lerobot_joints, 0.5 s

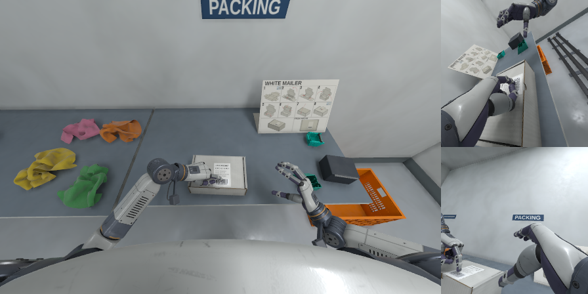R joints -21 72 -43 117 52 57 8, 350 -209 983, 59 74 -32, 50 -2 87, 96, tips 15 -11 123, 21 100 126, 4 104 126, -12 104 121, -28 103 103. L joints 2 27 -26 120 53 -67 -35, 385 57 884, 6 -18 -98, -33 93 -19, 0, tips 32 -78 94, 29 -109 121, 5 -40 64, -10 -38 59, -22 -37 54. Torso joints 781. Base. Head 0 53. Camera 125 -1 1484, 60 0 -80, 0 -100 0
{"right_j1.pos": -20.6, "right_j2.pos": 72.1, "right_j3.pos": -42.7, "right_j4.pos": 117.3, "right_j5.pos": 51.9, "right_j6.pos": 56.9, "right_j7.pos": 8.0, "right_grip.pos": 100, "right_thumb_x.pos": 14.7, "right_thumb_y.pos": -10.9, "right_thumb_z.pos": 123.4, "right_index_x.pos": 20.8, "right_index_y.pos": 99.8, "right_index_z.pos": 126.1, "right_middle_x.pos": 4.2, "right_middle_y.pos": 104.3, "right_middle_z.pos": 125.6, "right_ring_x.pos": -12.3, "right_ring_y.pos": 104.4, "right_ring_z.pos": 121.2, "right_little_x.pos": -27.8, "right_little_y.pos": 102.9, "right_little_z.pos": 103.0, "left_j1.pos": 1.9, "left_j2.pos": 27.4, "left_j3.pos": -26.3, "left_j4.pos": 120.4, "left_j5.pos": 53.4, "left_j6.pos": -67.0, "left_j7.pos": -35.2, "left_grip.pos": 0, "left_thumb_x.pos": 32.5, "left_thumb_y.pos": -78.2, "left_thumb_z.pos": 94.2, "left_index_x.pos": 28.7, "left_index_y.pos": -109.5, "left_index_z.pos": 121.3, "left_middle_x.pos": 5.4, "left_middle_y.pos": -39.9, "left_middle_z.pos": 64.0, "left_ring_x.pos": -9.9, "left_ring_y.pos": -37.7, "left_ring_z.pos": 58.5, "left_little_x.pos": -22.2, "left_little_y.pos": -37.3, "left_little_z.pos": 54.1, "t1.pos": 781.3, "forward.pos": 0.0, "left.pos": 0.0, "turn_left.pos": 0.0, "pan.pos": -0.1, "tilt.pos": 53.0}

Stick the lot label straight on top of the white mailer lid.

{"right_j1.pos": -20.6, "right_j2.pos": 72.0, "right_j3.pos": -42.7, "right_j4.pos": 117.2, "right_j5.pos": 51.9, "right_j6.pos": 56.9, "right_j7.pos": 8.2, "right_grip.pos": 100, "right_thumb_x.pos": 14.8, "right_thumb_y.pos": -10.8, "right_thumb_z.pos": 123.5, "right_index_x.pos": 20.9, "right_index_y.pos": 103.3, "right_index_z.pos": 125.3, "right_middle_x.pos": 4.3, "right_middle_y.pos": 104.5, "right_middle_z.pos": 125.5, "right_ring_x.pos": -12.3, "right_ring_y.pos": 104.6, "right_ring_z.pos": 121.2, "right_little_x.pos": -27.7, "right_little_y.pos": 102.1, "right_little_z.pos": 103.3, "left_j1.pos": -0.5, "left_j2.pos": 27.9, "left_j3.pos": -26.9, "left_j4.pos": 120.0, "left_j5.pos": 52.5, "left_j6.pos": -64.7, "left_j7.pos": -36.5, "left_grip.pos": 0, "left_thumb_x.pos": 33.1, "left_thumb_y.pos": -77.4, "left_thumb_z.pos": 93.7, "left_index_x.pos": 28.8, "left_index_y.pos": -109.4, "left_index_z.pos": 121.8, "left_middle_x.pos": 5.4, "left_middle_y.pos": -39.9, "left_middle_z.pos": 63.9, "left_ring_x.pos": -9.4, "left_ring_y.pos": -37.6, "left_ring_z.pos": 59.1, "left_little_x.pos": -22.1, "left_little_y.pos": -37.3, "left_little_z.pos": 54.2, "t1.pos": 781.3, "forward.pos": 0.0, "left.pos": 0.2, "turn_left.pos": 0.0, "pan.pos": -0.3, "tilt.pos": 53.0}
